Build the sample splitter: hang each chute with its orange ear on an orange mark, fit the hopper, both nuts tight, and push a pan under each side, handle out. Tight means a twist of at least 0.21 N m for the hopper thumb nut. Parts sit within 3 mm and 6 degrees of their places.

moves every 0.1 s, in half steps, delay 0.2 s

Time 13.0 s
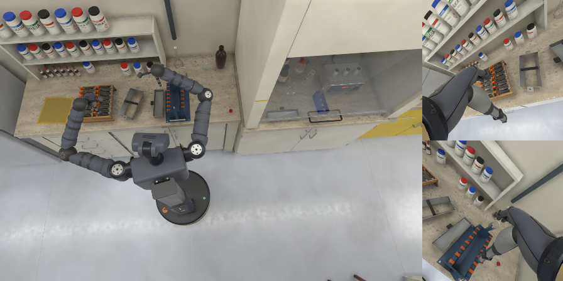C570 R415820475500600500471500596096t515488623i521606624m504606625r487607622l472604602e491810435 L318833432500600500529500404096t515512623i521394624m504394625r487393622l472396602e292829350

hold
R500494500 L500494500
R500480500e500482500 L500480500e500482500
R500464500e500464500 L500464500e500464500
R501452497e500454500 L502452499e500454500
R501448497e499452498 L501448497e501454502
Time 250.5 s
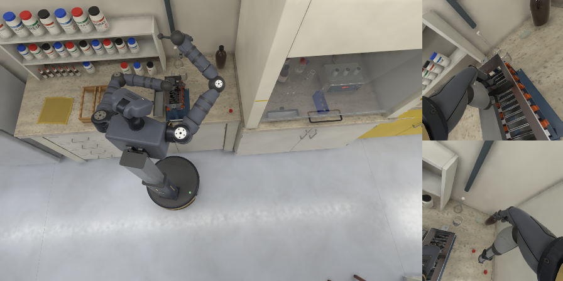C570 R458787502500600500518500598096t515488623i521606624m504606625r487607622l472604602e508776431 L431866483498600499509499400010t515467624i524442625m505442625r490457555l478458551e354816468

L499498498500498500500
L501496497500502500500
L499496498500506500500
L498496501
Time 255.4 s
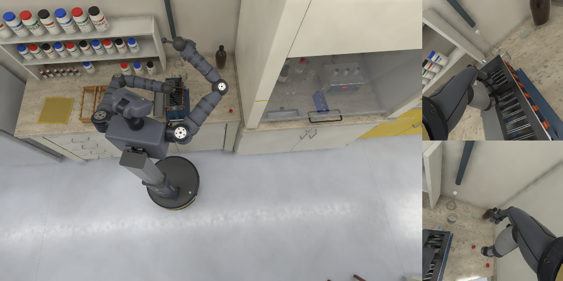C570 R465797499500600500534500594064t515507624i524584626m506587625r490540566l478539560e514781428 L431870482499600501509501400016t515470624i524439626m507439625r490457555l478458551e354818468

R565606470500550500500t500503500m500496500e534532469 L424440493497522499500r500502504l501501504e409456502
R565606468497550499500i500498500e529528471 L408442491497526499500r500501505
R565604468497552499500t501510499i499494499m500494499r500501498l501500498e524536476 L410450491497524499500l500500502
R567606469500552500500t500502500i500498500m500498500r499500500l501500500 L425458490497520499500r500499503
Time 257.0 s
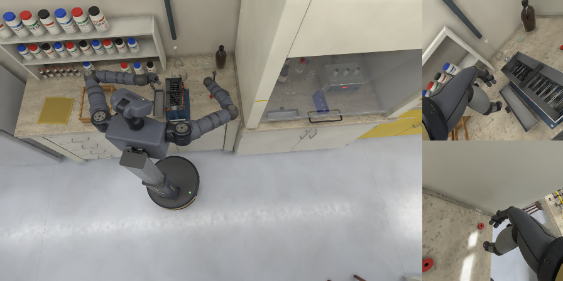C570 R523888474500600500596500473044t515518624i524576625m506576625r490540566l479539560e529818409 L404846479500600500482500402046t515484624i524423626m507423625r490460566l479461560e318804463

R535558484501526497500
R517540490501514497500
R505522496
R500508500
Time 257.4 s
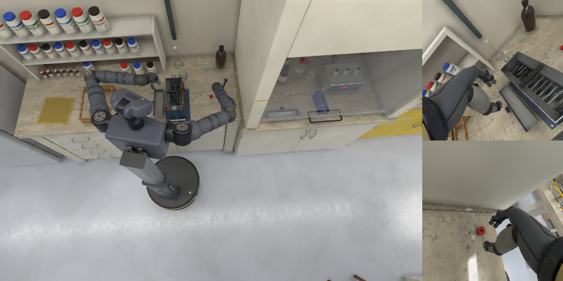C570 R534905469500600500585500448044t515518624i524576625m506576625r490540566l479539560e526826410 L404846479500600500482500402046t515484624i524423626m507423625r490460566l479461560e318804463

R500500500500500500500
hold
hold
R500500500
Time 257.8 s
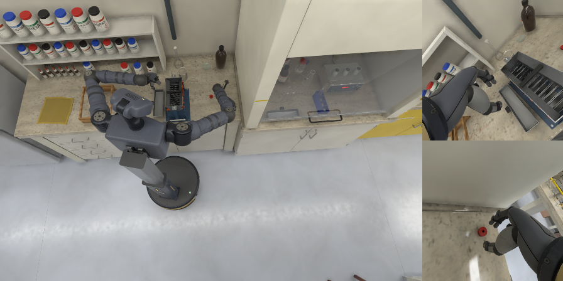C570 R535909468500600500584500446044t515518624i524576625m506576625r490540566l479539560e525827410 L404846479500600500482500402046t515484624i524423626m507423625r490460566l479461560e318804463

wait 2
R506504499
R513510500500502500500
R517514499
R515512500501502502500
hold
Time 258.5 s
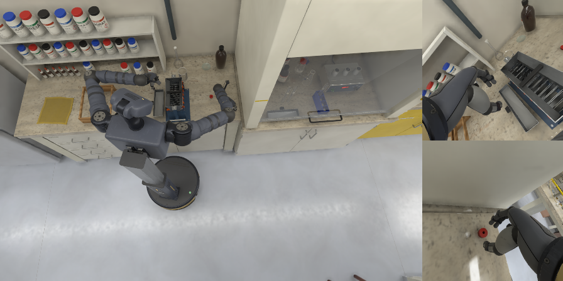C570 R537909468500600500584500445044t515518624i524576625m506576625r490540566l479539560e525828411 L404846479500600500482500402046t515484624i524423626m507423625r490460566l479461560e318804463

R502502499
hold
hold
R500508500t500504500i500496500m500496500
R502518499t500505500i500495500m500495500
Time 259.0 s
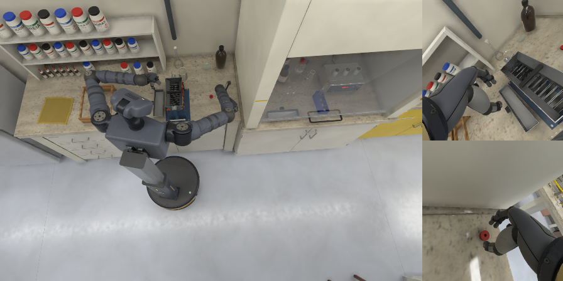C570 R539911468500600500583501444044t515518624i524576625m506576625r490540566l479539560e525828411 L404846479500600500482500402046t515484624i524423626m507423625r490460566l479461560e318804463

R501530497499498498500t500505500i500495500m500495500
R499536498t500504500i500495500m500495500
R499532498500498500500t500504500i500495500m500495500
R499522498t500504500i500495500m500495500
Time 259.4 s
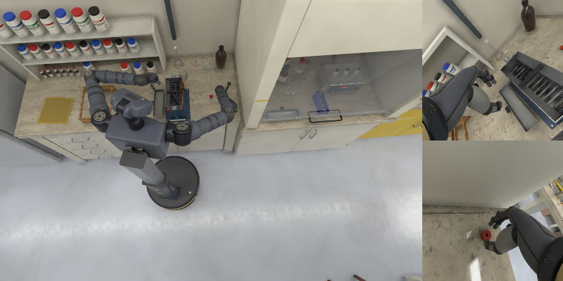C570 R539914468500600500583500444036t515521624i524572625m506572625r490540566l479539560e524830411 L404846479500600500482500402046t515484624i524423626m507423625r490460566l479461560e318804463

R500510500t500504500i500495500m500495500
Rt500504500i500495500m500495500
Rt500499500i500501500m500495500
R500500500t500504499i500498499m500499499
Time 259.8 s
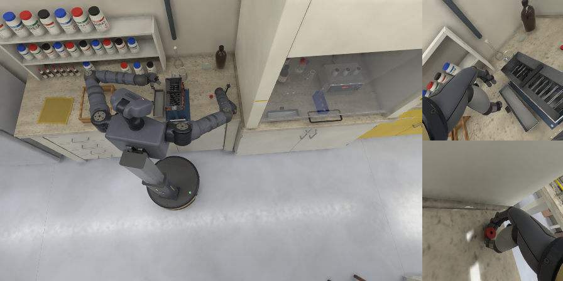C570 R539920468500600500584500446025t515526624i524566625m506565625r490540566l479539560e522832412 L404846479500600500482500402046t515484624i524423626m507423625r490460566l479461560e318804463

Rt501510498i499496499m500498499r500500498l500500498
Rt501513497i499495499m500497498r500500497l500500497
Rt501511497i499495499m500496498
Ri499494498m500495498r500500497l501500497
